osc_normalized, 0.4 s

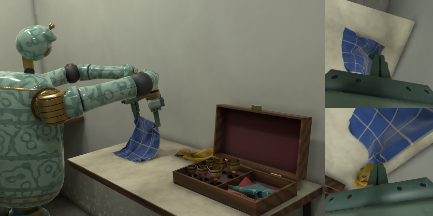R 606 -82 144, 12 -1 -99, 47 88 4, 1. L 602 86 161, 11 1 -99, 99 3 11, 2. Base. Camera -373 -1504 586, 57 80 -21, 80 -59 -8

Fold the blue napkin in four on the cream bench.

[-0.016, 0.004, 0.197, -0.002, -0.031, 0.001, 1.00, -0.014, 0.006, 0.199, 0.007, -0.032, 0.003, 1.00, 0.000, 0.000, 0.000]
